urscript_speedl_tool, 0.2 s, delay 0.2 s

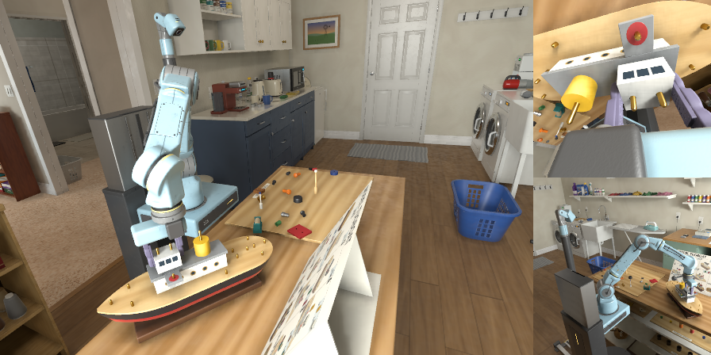R -224 394 547, 0 100 1, -86 1 -51, 51. Base. Camera 1390, -2 39 92, 100 6 0

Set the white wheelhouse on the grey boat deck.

speedl(in_tool([0.000, 0.000, 0.000, 0.00, 0.00, 0.00]), a=5)
rq_move(110)
set_base([0.000, 0.000, 0.00])
